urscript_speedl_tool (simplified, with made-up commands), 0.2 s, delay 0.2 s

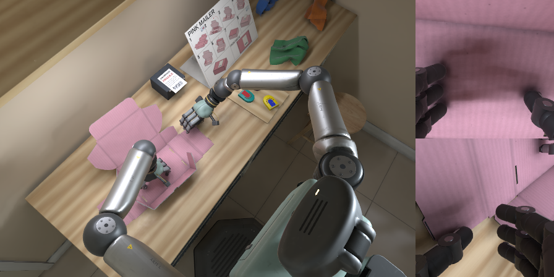R -25 1140 559, -59 70 -40, -58 -71 -40, 24, tips 0 -22 145, 23 20 146, 0 20 147, -23 20 147. L -160 1160 331, 1 100 1, -69 1 -72, 83, tips 0 50 145, 23 -47 147, 0 -50 147, -23 -48 146. Base. Camera 1999, 5 91 40, 100 -5 0

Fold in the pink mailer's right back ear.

right: speedl(in_tool([-0.153, 0.062, 0.065, 0.00, -0.24, 0.21]), a=5)
right: rq_move(205)
right: set_thumb([0.000, 0.000, 0.000])
right: set_index([0.000, 0.000, 0.000])
right: set_middle([0.000, 0.000, 0.000])
right: set_ring([0.000, 0.000, 0.000])
left: speedl(in_tool([0.000, 0.000, 0.000, 0.00, 0.00, 0.00]), a=5)
left: rq_move(117)
left: set_thumb([0.000, 0.000, 0.000])
left: set_index([0.000, 0.000, 0.005])
left: set_middle([0.000, 0.006, 0.005])
left: set_ring([0.000, 0.000, 0.000])
set_base([0.000, 0.000, 0.00])
